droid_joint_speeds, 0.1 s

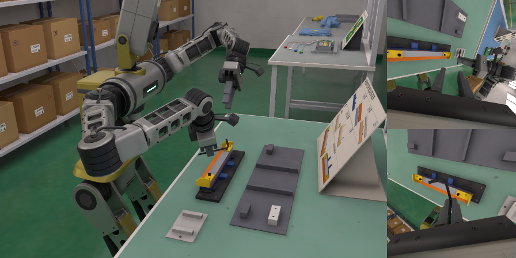R joints 86 63 -74 125 -72 75 37, 353 -139 140, 1 48 -88, 41 -80 -44, 5. L joints 124 47 -106 117 -43 48 56, 365 23 239, -1 -71 -71, -2 -71 71, 29. Torso joints 369. Base. Camera 652 -1183 650, -29 88 -38, 95 31 -1

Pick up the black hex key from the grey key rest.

[-0.18, -0.23, 0.25, 0.03, -0.04, -0.35, -1.43, 1.00, 0.01, 0.00, 0.00, 0.01, 0.00, 0.00, 0.01, 0.74, 0.000, 0.000, 0.000, 0.00]
